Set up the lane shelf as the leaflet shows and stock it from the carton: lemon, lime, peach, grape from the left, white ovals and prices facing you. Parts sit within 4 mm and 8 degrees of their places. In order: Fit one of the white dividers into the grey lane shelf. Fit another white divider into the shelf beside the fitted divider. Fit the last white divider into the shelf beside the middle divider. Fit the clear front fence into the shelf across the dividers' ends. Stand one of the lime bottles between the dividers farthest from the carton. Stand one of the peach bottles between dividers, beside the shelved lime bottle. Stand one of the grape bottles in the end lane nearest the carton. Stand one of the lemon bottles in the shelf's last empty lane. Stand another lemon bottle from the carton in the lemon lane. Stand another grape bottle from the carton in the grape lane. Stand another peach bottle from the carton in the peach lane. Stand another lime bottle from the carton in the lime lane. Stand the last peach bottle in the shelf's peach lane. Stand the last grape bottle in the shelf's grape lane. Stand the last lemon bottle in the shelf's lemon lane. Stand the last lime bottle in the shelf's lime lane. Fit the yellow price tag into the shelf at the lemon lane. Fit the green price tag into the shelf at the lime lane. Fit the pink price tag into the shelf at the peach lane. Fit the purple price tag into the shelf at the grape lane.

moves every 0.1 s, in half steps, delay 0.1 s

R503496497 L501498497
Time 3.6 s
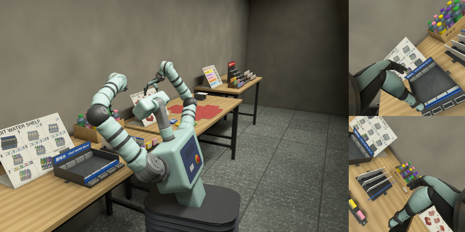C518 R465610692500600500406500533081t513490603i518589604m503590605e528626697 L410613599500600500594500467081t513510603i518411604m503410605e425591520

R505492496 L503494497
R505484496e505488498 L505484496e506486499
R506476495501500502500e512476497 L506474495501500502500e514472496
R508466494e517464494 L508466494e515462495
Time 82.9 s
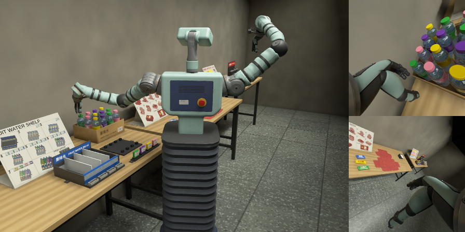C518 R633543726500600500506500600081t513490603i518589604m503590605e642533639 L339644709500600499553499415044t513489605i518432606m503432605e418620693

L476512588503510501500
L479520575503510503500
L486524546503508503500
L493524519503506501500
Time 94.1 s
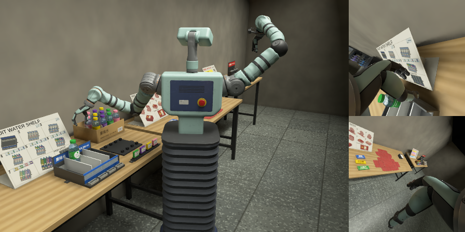C518 R634543726500600500506500600081t513490603i518589604m503590605e642533639 L360644656499600499591502541045t513489604i518432605m504432605e438635696

L487500601502534499500
L486500599502534499500
L483498598502534499500
L481498599502534499500
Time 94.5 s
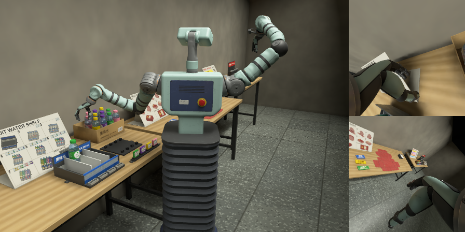C518 R634543726500600500506500600081t513490603i518589604m503590605e642533639 L357644679499600499599501516045t513489604i518432605m504432605e442633700

L481500599502534499500
L481500599503534501500
L480500600503534501500
L481500597502534499500e484490503
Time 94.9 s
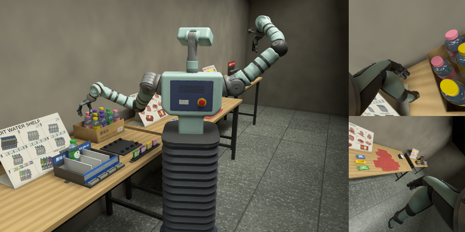C518 R634543726500600500506500600081t513490603i518589604m503590605e642533639 L353645702499600499599500490044t513489604i518432605m504432605e442630702

L482510585502534499500
L484520571502532499500
L490524544503530501500
L496526520503524501500
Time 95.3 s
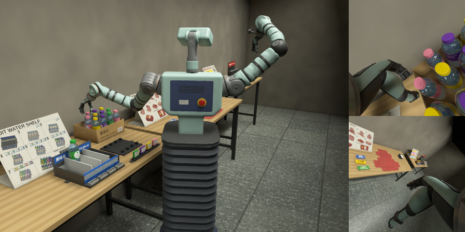C518 R634543727500600500506500600081t513490603i518589604m503590605e642533639 L350649718500600499594500466044t513489604i518432605m504432605e438629701

L499518503503514501500
hold
hold
hold
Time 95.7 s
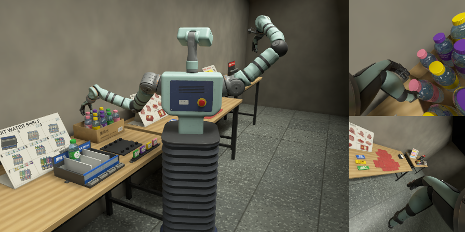C518 R634543726500600500506500600081t513490603i518589604m503590605e642533639 L349651718500600500592500460044t513489604i518432605m504432605e438631700

hold
hold
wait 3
L498498496
hold
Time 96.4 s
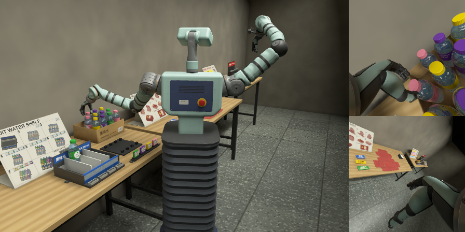C518 R634543726500600500506500600081t513490603i518589604m503590605e642533639 L349651718500600500592500460044t513489604i518432605m504432605e438631700

hold
hold
L503518497t500495500i500505500m500505500
L505538496499502498500
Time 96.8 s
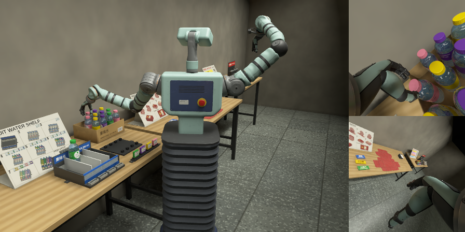C518 R634543726500600500506500600081t513490603i518589604m503590605e642533639 L349653718500600500592500460043t513489604i518433605m504433605e438632699

L503532497i500505500m500505500
L501514497t500496500i500505500m500505500
L501504497t500496500i500505500m500505500
Li500505500m500505500
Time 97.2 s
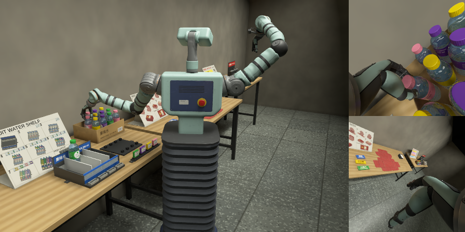C518 R634543726500600500506500600081t513490603i518589604m503590605e642533639 L350658718500600500591499460032t513484604i518439605m504439605e439634697

Lt500497500i500505500m500505500
Lt500496500i500505500m500505500
Li500505500m500505500
Lt500499500i499500500m500505500
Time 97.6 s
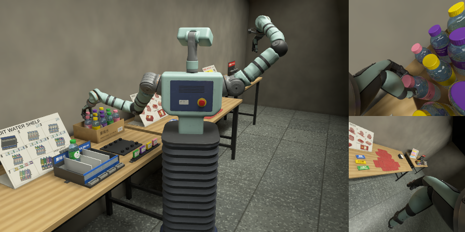C518 R634543726500600500506500600081t513490603i518589604m503590605e642533639 L350658718500600500592499460023t513481604i518445606m504446606e439634697

Lt500499500i499502500m500501500
Lt500494499i499504499m500501499
Lt500493499
Lt500492499i500505499m500503499
L499496498
L499486498
L501468497500498500500
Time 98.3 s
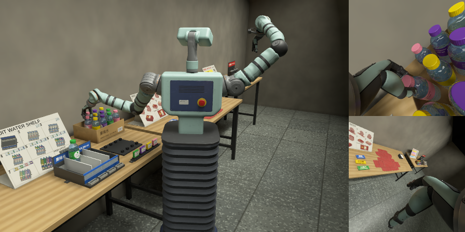C518 R634543726500600500506500600081t513490603i518589604m503590605e642533639 L350658718501600500591499460022t513480605i518445606m504446606e439633697

L501436497500496500500
L499404498501492502500
L501392497500486500500
L502392499500482500500
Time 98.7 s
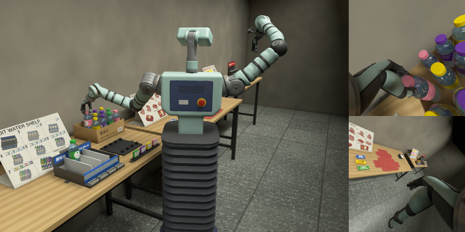C518 R633543727500600500506500600081t513490603i518589604m503590605e642533639 L349643718500600500593500464022t513480605i518445606m504446606e437625704

L502392499500478500500
L502396495500476500500
L504408485500474500500
L506426471500474500500
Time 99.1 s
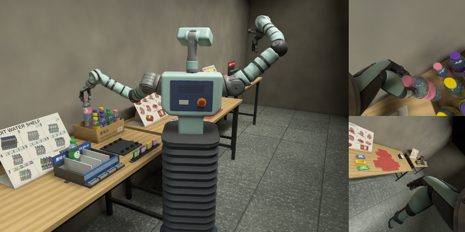C518 R633543727500600500506500600081t513490603i518589604m503590605e642533639 L350621717500600500598500481021t513480605i518445606m504446606e435611711

L510456454500474500500
L515482441500474500500
L519494425498474501500e504518494
L521498411498474501500e499522489
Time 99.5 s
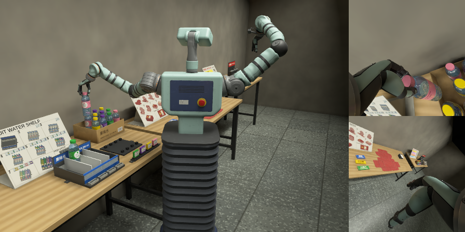C518 R633543726500600500506500600081t513490603i518589604m503590605e642533639 L352614707500600500600500501022t513480605i518445606m504446606e435610712

L521504407499474498500e498520490
L521508407499474498500
L521512407499474498500
L523512406497474499500
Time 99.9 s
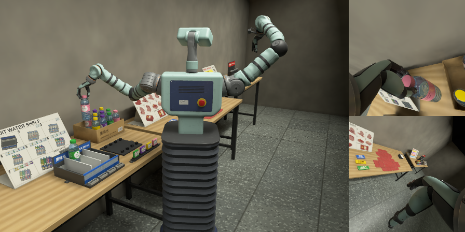C518 R633543726500600500506500600081t513490603i518589604m503590605e642533639 L356616689500600500598500519021t513480605i518445606m504447606e435614710

L523512406498474501500
L521512407498474501500
L520512405499474498500e479522474
L522512404499474498500
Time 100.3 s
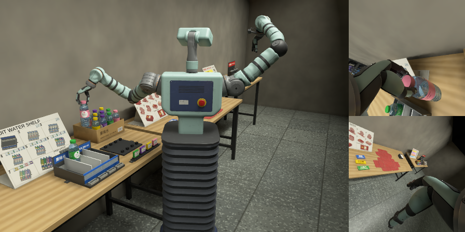C518 R633543727500600500506500600081t513490603i518589604m503590605e642533639 L361620667500600500592500540021t513480605i518445606m504447606e431619705

L522510404498474501500
L520510405498474501500
L521510407499474498500
L523510406499474498500
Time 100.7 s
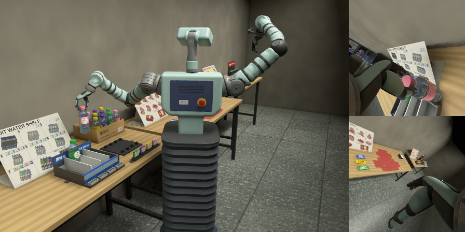C518 R633543726500600500506500600081t513490603i518589604m503590605e642533639 L366623646500600500582500557022t513480605i518445606m504446606e426621699

L523508406498474501500e468516460
L520508409498474501500
L518508419498474501500
L516510433498474501500
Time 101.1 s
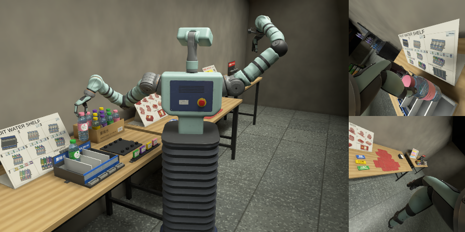C518 R633543726500600500506500600081t513490603i518589604m503590605e642533639 L371626626500600500569500573021t513480605i518445606m504447606e419623691

L512514450497472499500
L508518465499474498500
L505522482500478500500
L502522495498482501500
